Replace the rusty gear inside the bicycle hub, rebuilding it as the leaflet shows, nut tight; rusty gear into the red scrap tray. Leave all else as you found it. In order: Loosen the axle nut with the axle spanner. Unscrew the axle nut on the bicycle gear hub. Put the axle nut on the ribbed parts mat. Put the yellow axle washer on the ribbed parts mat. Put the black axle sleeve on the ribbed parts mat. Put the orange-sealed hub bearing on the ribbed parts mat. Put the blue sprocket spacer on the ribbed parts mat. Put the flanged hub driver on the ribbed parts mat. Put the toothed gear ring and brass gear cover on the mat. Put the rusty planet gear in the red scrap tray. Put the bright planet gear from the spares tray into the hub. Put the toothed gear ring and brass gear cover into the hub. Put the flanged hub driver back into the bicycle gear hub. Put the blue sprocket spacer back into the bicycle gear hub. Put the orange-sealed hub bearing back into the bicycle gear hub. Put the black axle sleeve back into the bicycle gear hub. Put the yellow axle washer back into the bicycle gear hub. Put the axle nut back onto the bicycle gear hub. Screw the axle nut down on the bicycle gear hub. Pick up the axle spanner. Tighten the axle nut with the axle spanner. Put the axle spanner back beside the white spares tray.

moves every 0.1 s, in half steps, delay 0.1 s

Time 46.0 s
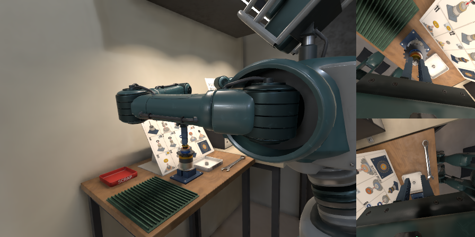C506 R555537475500600499571500430028e628494486 L505547434500600500506500600016e472500368

L500500500500384500500
L500500500499384499500e501492501
L500500500499384499500
L500500500500384500500
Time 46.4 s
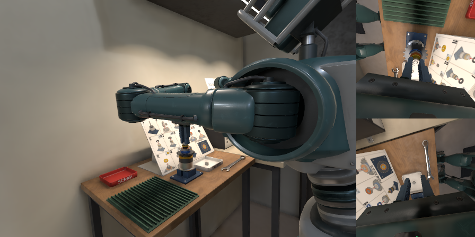C506 R555537475500600499571500430028e628493486 L505547434500600500428500570016e472499367

L500500500500384500500
L501500501500382500500
L501500501500384500500e501492501
L500500500501384499500
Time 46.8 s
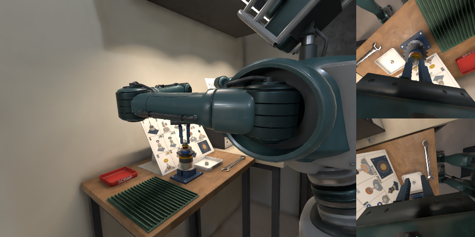C506 R555537475500600499571500430028e628494486 L505547434499600500400499491016e472499368

L500500500501384499500
L500500500499384499500e501494501
L501500501499384499500
L501500501500384500500
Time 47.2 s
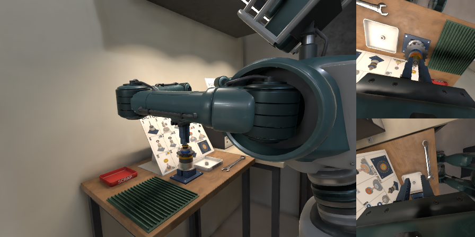C506 R555537475500600499571500430028e628493486 L505547434500600500441500419016e472497367

L501500501500384500500e499494496
L500500500501384499500
L500500500500390500500
L500500500500422500500e500490497
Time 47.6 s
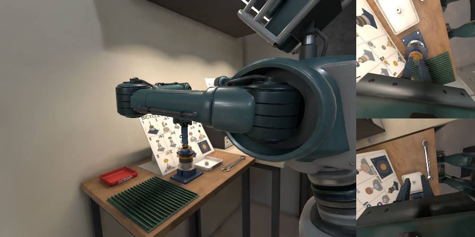C506 R555537475500600499571500430028e628493486 L505547434500600500523500403016e472496367

L501500501500458500510
L501500501500482500508
L500500500
hold
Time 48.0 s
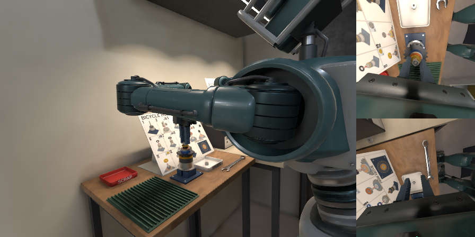C506 R555537475500600499571500430028e628494486 L505547434500600500550500413024e472495367

L500500500500510500500
L500500500500548500500
L500500500500590500500
L499500499500612500500
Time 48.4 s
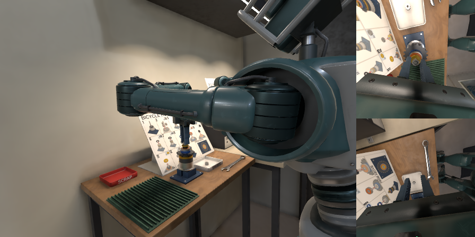C506 R555537475500600499571500430028e628494486 L505547434500600500528500404024e472495367

L500500500500616500500e499504499
L500500500500616500500
L500500500500616500500
L500500500500616500500e500502500
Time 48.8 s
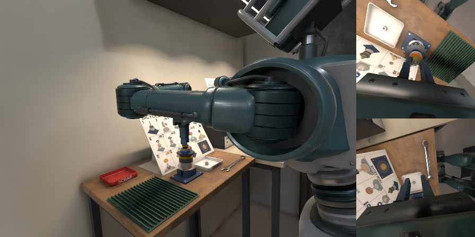C506 R555537475500600499571500430028e628493486 L505546434500600500446500416024e472497367

L500500500501616501500
L500500500501616501500
L500500500500616500500
L499500501500616500500e500500500
